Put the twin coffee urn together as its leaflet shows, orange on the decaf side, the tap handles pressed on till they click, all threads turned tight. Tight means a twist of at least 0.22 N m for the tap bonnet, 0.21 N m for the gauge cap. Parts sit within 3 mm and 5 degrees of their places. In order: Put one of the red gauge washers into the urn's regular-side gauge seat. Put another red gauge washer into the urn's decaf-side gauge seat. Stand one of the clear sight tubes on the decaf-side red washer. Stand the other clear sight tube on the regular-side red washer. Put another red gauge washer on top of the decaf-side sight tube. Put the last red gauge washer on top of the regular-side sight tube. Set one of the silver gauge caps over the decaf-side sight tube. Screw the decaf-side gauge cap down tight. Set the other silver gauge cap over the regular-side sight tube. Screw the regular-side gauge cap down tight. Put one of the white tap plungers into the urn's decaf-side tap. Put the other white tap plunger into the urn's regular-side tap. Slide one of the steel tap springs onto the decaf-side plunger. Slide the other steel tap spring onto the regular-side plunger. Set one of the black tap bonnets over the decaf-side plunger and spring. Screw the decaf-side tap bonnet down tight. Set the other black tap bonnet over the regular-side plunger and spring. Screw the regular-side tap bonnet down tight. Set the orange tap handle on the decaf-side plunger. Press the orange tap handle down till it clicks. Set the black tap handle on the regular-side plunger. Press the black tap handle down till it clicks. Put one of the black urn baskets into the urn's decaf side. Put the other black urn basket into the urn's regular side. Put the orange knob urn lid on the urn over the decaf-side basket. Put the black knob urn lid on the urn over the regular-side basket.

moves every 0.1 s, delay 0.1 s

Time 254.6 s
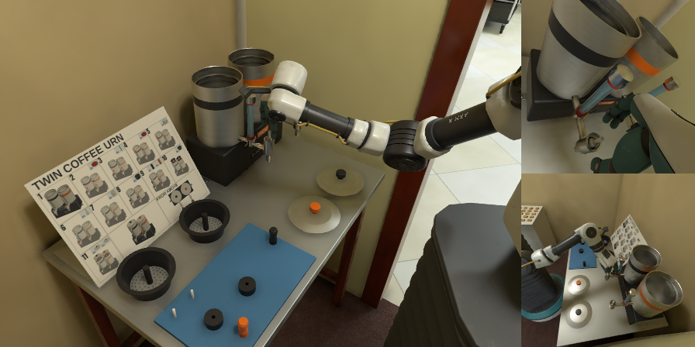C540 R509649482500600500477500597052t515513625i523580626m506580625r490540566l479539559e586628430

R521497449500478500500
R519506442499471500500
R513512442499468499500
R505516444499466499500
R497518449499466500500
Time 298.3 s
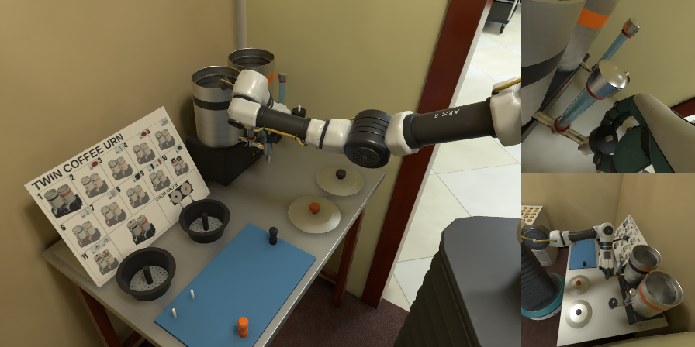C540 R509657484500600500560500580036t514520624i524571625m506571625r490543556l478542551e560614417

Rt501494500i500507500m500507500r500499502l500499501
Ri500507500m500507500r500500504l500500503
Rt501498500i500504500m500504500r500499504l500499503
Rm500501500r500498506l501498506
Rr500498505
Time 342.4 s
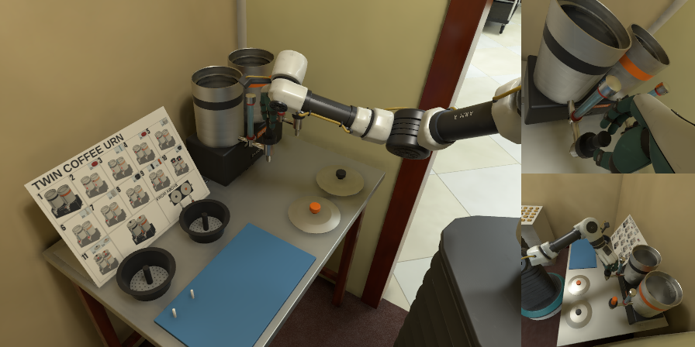C540 R509644484500600500477500597031t515523625i524570625m506570626r490542558l478541553e587621431

Rt500501500m500499500r500500504l500500503
Rr500500502l500500502
Rr500500502
R501497499
R500492499r500500502l501500501
R500487499
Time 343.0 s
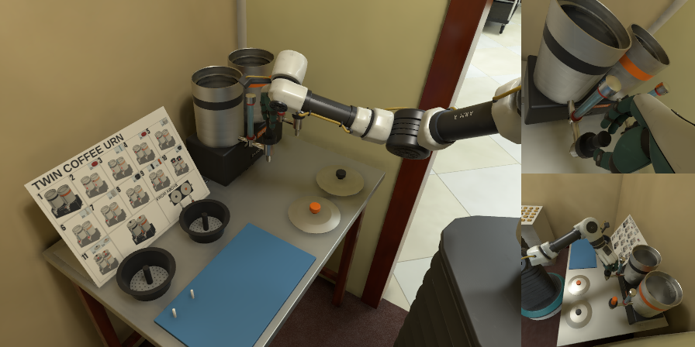C540 R509644484500600500477500597030t515524625i524570625m506569625r490541564l478539558e587621431

R500484499r500499501
R501484498
R500488498
hold
hold
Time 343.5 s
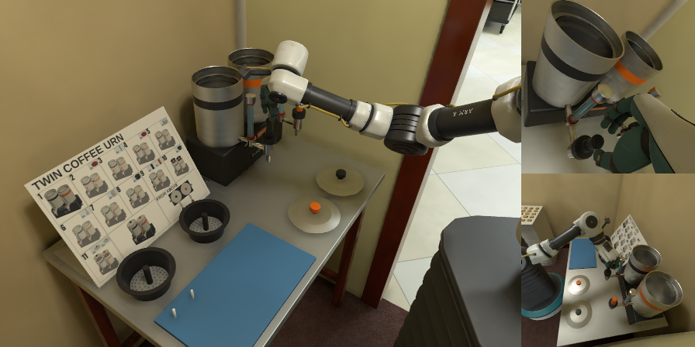C540 R509638484500600500477500597030t515524625i524570625m506569625r490540566l479539559e586619432

R501499499
hold
Rt500506500i500496500m500495500
hold
Rt500506500i500496500m500494500
Rt500505500i500496500m500494500
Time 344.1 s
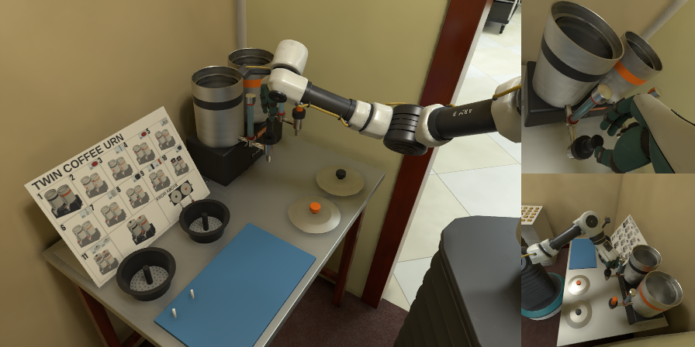C540 R509638484500600500477500597021t516529625i524566625m506565626r490540566l479539559e585619432

Rt499505500i500496500m500494500
Rt499505500i500496500m500494500
Rt500505499i500496500m500494499
Rt500506499i500496500m500494499
Rt500505500i500495500m500495500
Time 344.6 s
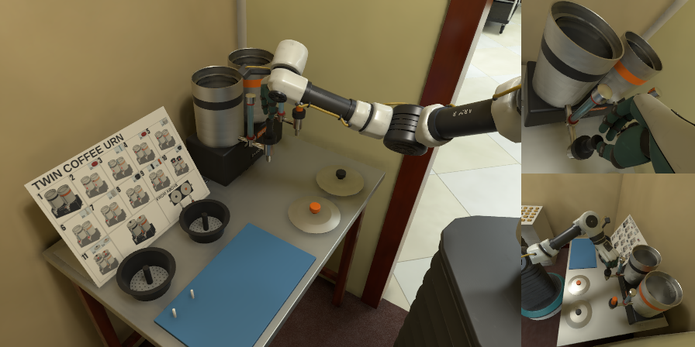C540 R509638484500600500477500597007t515536624i524561625m506556625r490540566l479539559e585619432

Ri500495500m500496500
Rt500503500i500495500m500497500
Rt500504500i500495500m500498500
R501500499i500495500
R501504499t500505498i500498499m500498499
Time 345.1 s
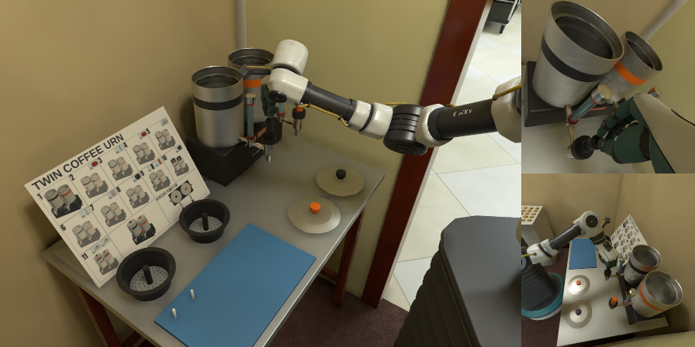C540 R509638484500600500477500597000t515541625i524553626m507551626r490540566l479539559e585619432

R501508499t501511496i499496498m499495497r500500498l500500498
R500511498t501510497m499495498r500500497l501500497
R500512498t501507498i499498499
R501516499t501511496i499496498m500494497r500500497l501501498
R500517500t502514495i499494498m500493497r500500497l500500498
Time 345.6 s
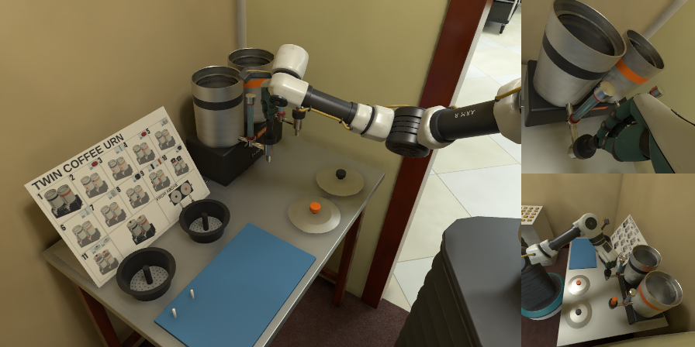C540 R509640483499600501477499597000t515544624i523552625m506551625r490540563l479540556e586620431

Rl500500498
R499517501m499493497r500500497l500500498
Ri498495498l500501498
Rt501513495i498496498m499494497r500501497l500501498
R500516500l500501498
R500511500
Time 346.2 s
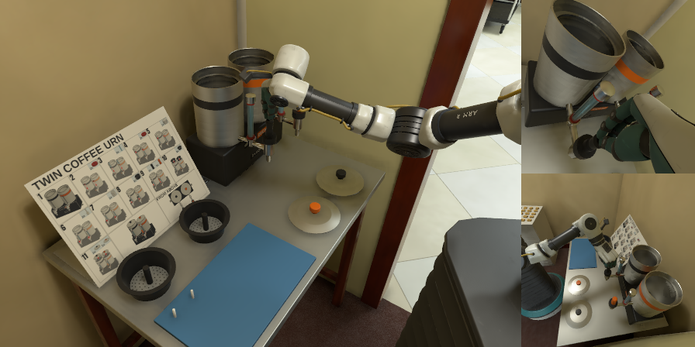C540 R509640483499600501477499597000t515544624i523551625m506550625r490540559l478541553e586620431

R500504500t502514495i499495498r500501499l500501499
R500497500
R500492500r500501499
R500491499r500501499
Rt501513495r500501499
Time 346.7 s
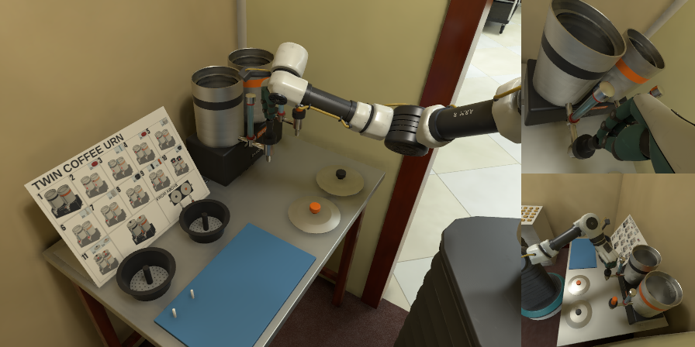C540 R509640484500600500477500597000t515545624i524552625m506550625r490542557l478542551e586619432

Rr500501499
hold
hold
hold
Rt501509496i499497498m500495497r499501499l500500499
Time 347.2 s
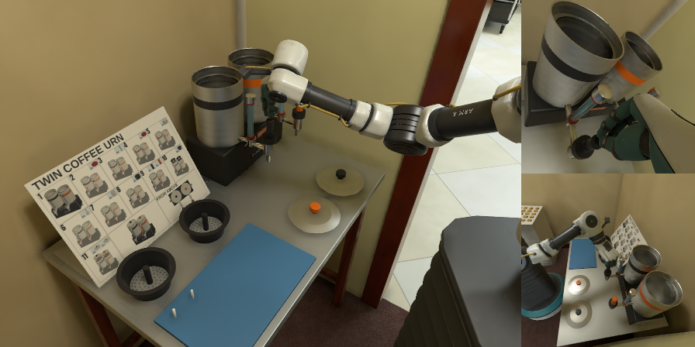C540 R509638484500600500477500597000t515545624i524552625m506550625r490543556l478542551e585619432

Rt500503499i500499500m500498499r500501500
Rt500502498i500499500m500499499r500499502l501499501
R500493497t500500499i500501501m499500500
R500486494t500492500i500507501m500508501r500498504l501499503
R497485482500497500500t500483500i501514500m500516501r500497505l501498506
R494493465500492500500t500481500i500515500m500516500r500499507l500499504
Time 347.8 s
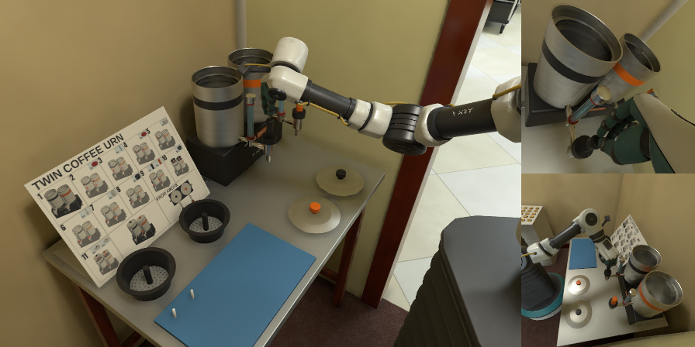C540 R508636483500600500477500597000t515540624i524556626m506555626r490541559l479541553e585619432

R487507450500485500500t500486500i500512499m500513499l500499503
R479518443500478500500t500494500i499506500m500506499l500500502
R471527441500473500500r500500502
R466531444500470500500l500500502
R464533446500467500500
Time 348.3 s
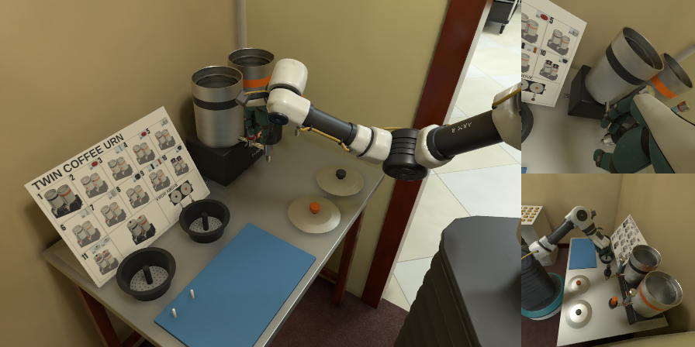C540 R499643458500600501447500585031t515524624i524570625m506570625r490540565l478539558e583628421

R463533447499465500500
R463533448500466500500l501500501
R462534448500466501500
R461534449500468501500
R461534449499471501500
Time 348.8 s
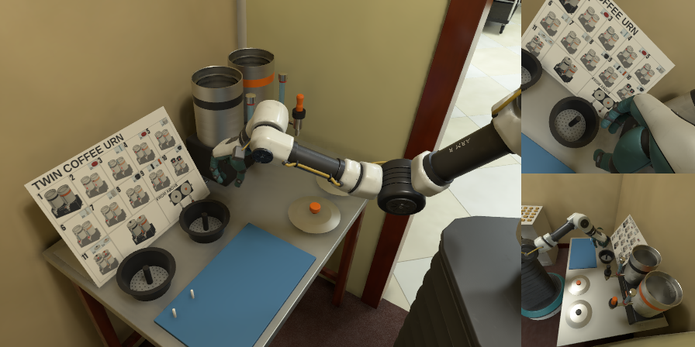C540 R481660433501600501410500543031t516524624i524570626m506570625r490540566l479539560e577635403

R462533451500476501500
R465531453500482501500
R470526460500489501500
R478519470500495500500
R487510483
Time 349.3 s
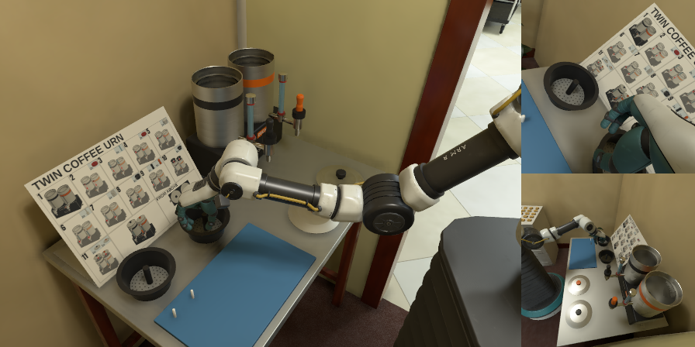C540 R463675411500600500401500512031t516524624i524570626m506570625r490540566l479539560e565633387

R495503493
hold
hold
hold
B501499501
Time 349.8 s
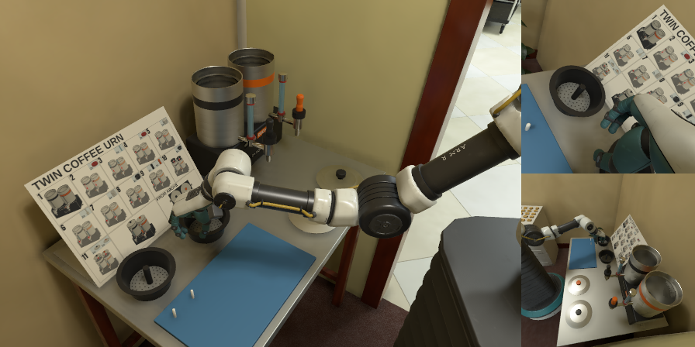C540 R461677408500600500401500512031t516524624i524570626m506570625r490540566l479539560e561631384

B505491506
B513479515
B521466525
R498502505499500500500 B527459531
B528458531
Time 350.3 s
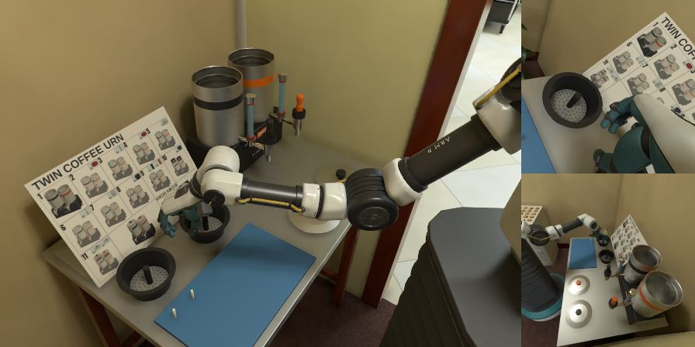C540 R452677410500600501400500506031t516524624i524570626m506570625r490540566l479539560e555631390

B523464526
R501498495 B515476517
hold
hold
hold
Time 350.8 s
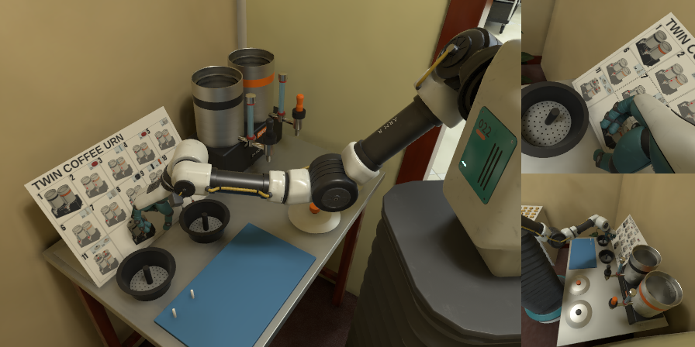C540 R438678414500600500400500500031t515524624i524570626m506570625r490540566l479539560e542632401

hold
hold
hold
hold
hold
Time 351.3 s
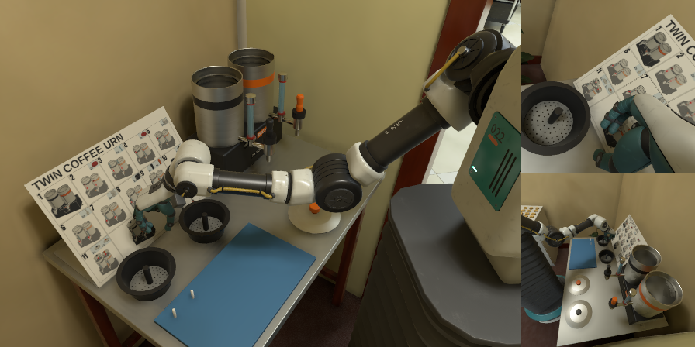C540 R439678414500600500400500500031t515524624i524570626m506570625r490540566l479539560e542631402

hold
hold
hold
R499500493
R497501485
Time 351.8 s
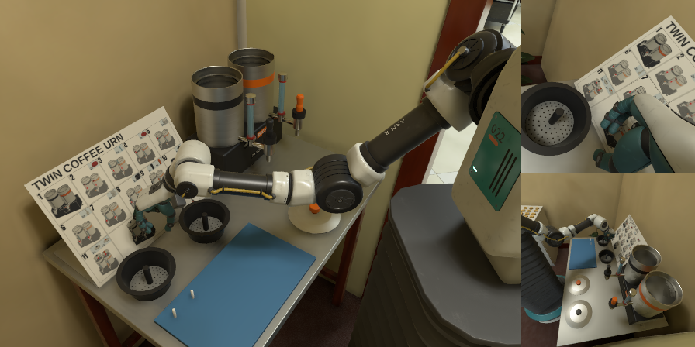C540 R439677413500600500400500500031t515524624i524570626m506570625r490540566l479539560e542631401

R494502472
R492503463
R490506458
R492509460
R494511473
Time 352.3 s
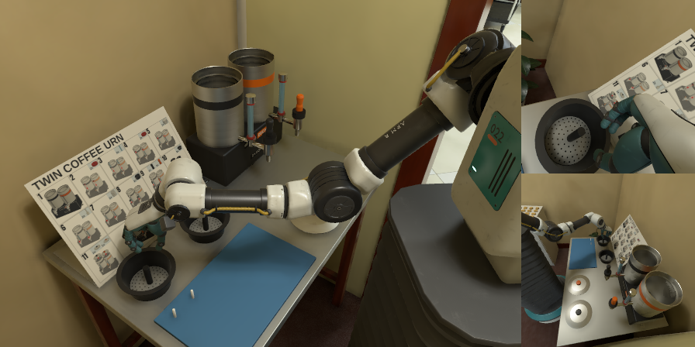C540 R435680398500600500400500500031t515524624i524570626m506570625r490540566l479539560e539629392

R498513486
R500509496
R501503498
hold
hold
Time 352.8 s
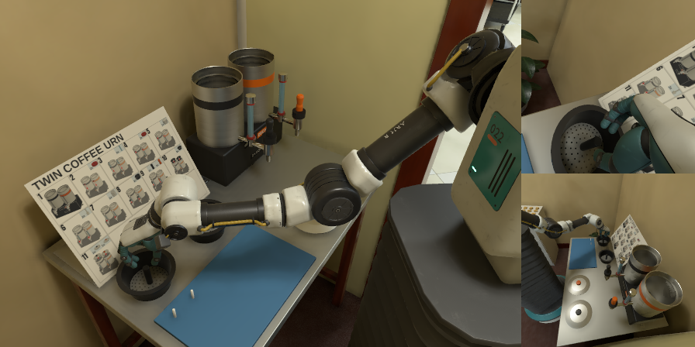C540 R434685393500600500400500500031t515524624i524570626m506570625r490540566l479539560e537627388

hold
R501506499
R501514500
R501519500
R501517500
R501510499
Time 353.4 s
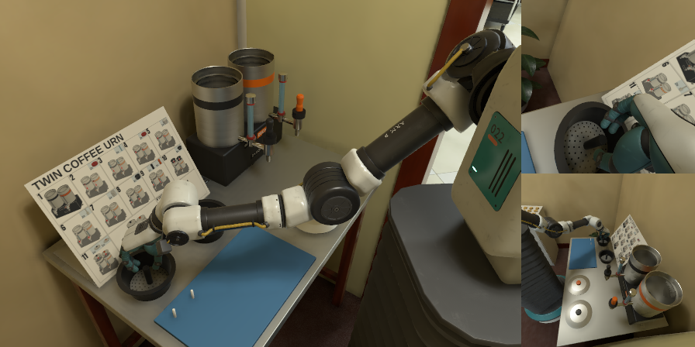C540 R434690393500600500400500500031t515524624i524570626m506570625r490540566l479539560e536626388

R501503499
hold
hold
Rt500504500i500495500m500495500
hold
Ri500494500
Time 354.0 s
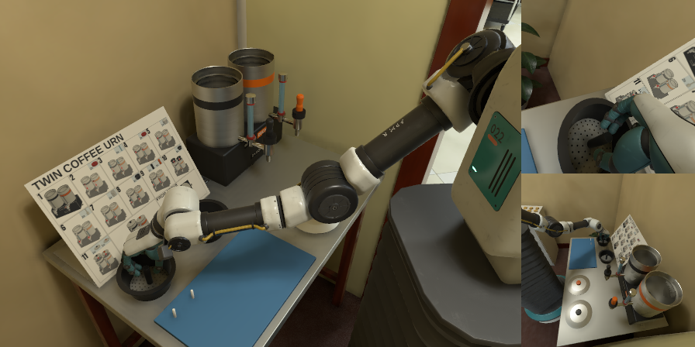C540 R434693393500600500400500500027t516525624i524568626m506568625r490540566l479539560e535625388

Rt499503500i500494500m500495500
Rt499503500i500494500
Ri500494499m500495500
Rt500503500i500494499m500495500
Rt500503500i500494500m500495500
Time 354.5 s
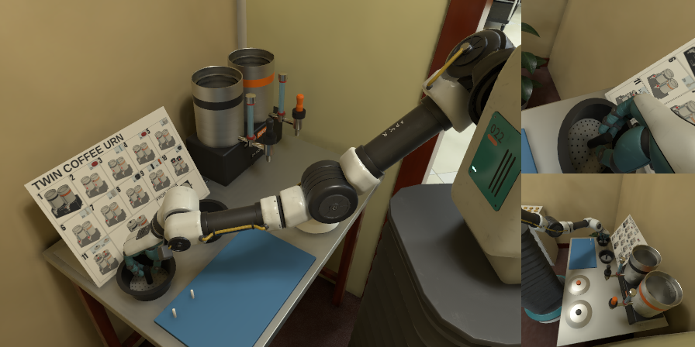C540 R434693393500600500400500500015t515530624i524559625m506561625r490540566l479539560e535625388

Rt500504500m500495500
Rt500501500i500501500m500495500
Rt500503499i499499499m500499499
Rt501507498i499497498m500498498r500500498l500500498
Rt501508498i499496499m500498498r500500497
Rl501500497
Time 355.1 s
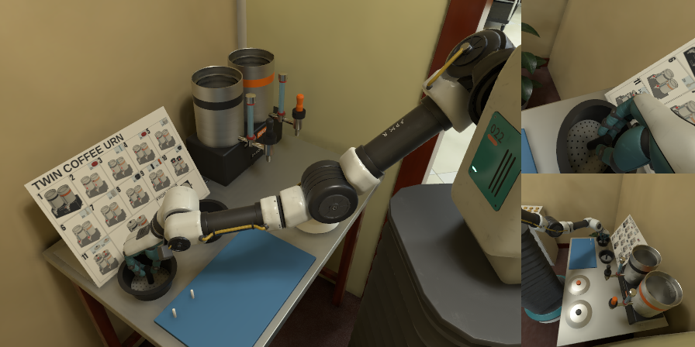C540 R434693393500600500400500500010t515532624i523556625m506557625r490540566l479539559e535625388

Rm500496498r500500497l501500497
Rt501508498i499496499r500500497
Rl500500498
Ri499495499r500500497l500500498
R501494500t501509498l500500498
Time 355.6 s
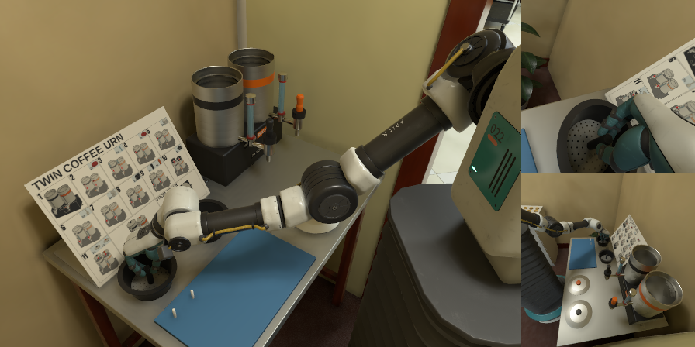C540 R434693393500600500400500500009t515532624i523556626m507557625r490540561l479539555e535625388

R501487500r500501497l500501498
R502475501l500501498
R503462503i499495498m499495499
R505450509t501510497m499495498r499501498l500501499
R508441518t501511497i499494498l500501499
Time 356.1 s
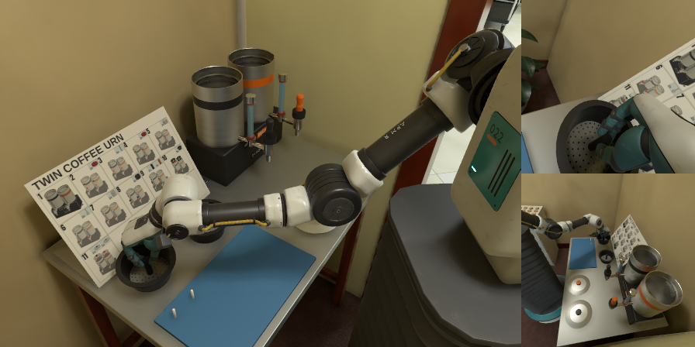C540 R434683394500600500400500500009t515533624i523555626m506557625r490541558l479540552e537628389

R511438527
R515438534r500502499l500501499
R517440539
R518443543
R519445546
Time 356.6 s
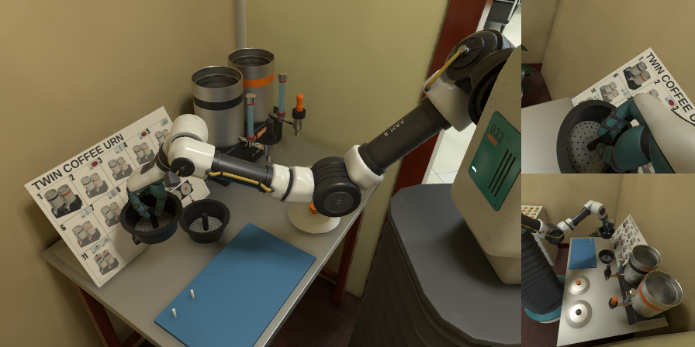C540 R440655409499600500400499500008t515533624i524555626m506557625r490543556l478542551e540630397

R520447548
R521449550
R522451551
R522453552500501500500
R523455554500505500500
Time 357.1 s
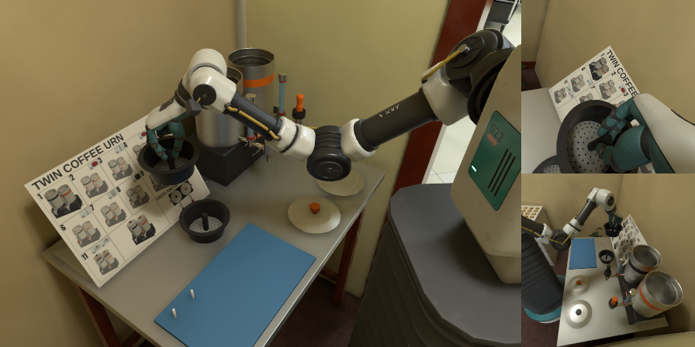C540 R450631433500600500400500500008t515533624i524555626m506557625r490543556l478542551e540626420

R524458555500510500500
R524461556500515499500
R524464557500520499500
R525466558500523500500
R526470559500525500500
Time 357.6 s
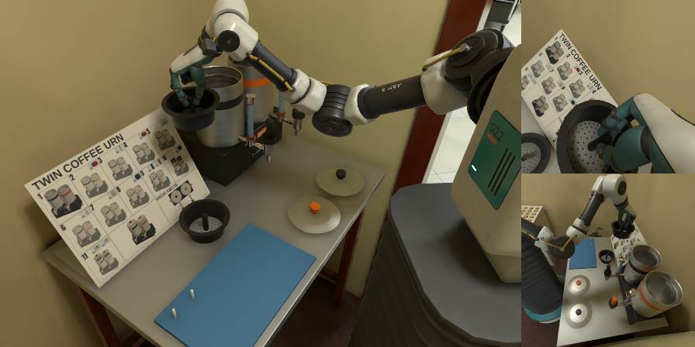C540 R461613461500600500403500523008t515533624i524555626m506557625r490543556l478542551e546614445

R527474562500527500500
R527478563500529500500
R527482563501529500500
R527486563501529500500
R527490564501529500500
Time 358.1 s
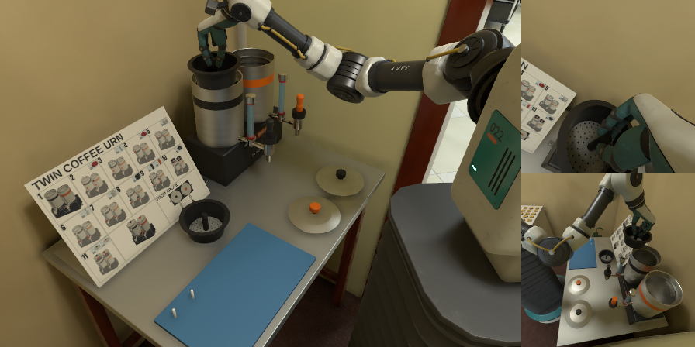C540 R473603492500600500423500564008t515533624i524555626m506557625r490543556l478542551e556602462

R527494564501528500500
R527497565501527500500
R527500565501525500500t500510497i499494497m500496499
R527503563500522500500
R526505559501517500500
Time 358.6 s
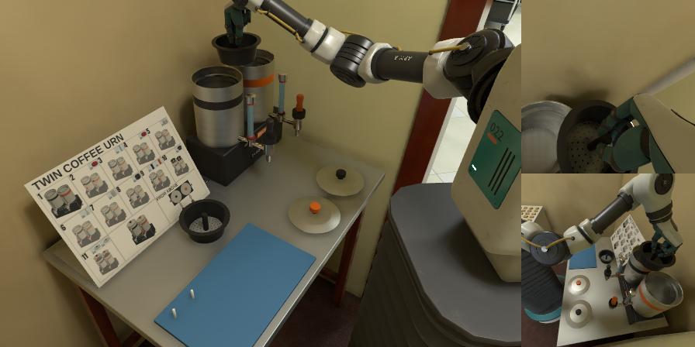C540 R486602524500600499459500591008t515533624i524555625m506557625r490543556l478542551e558594467

R522506550501512499500
R517508537501507499500
R511510522
R506509510
R503504503
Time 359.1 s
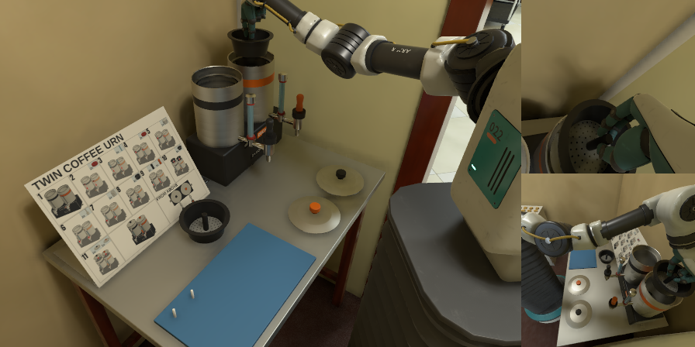C540 R494606545500600499474501597008t514533624i524555625m506557626r490543556l478542551e553587466

hold
hold
R501498497501500500500
hold
Rt502510497m500495497
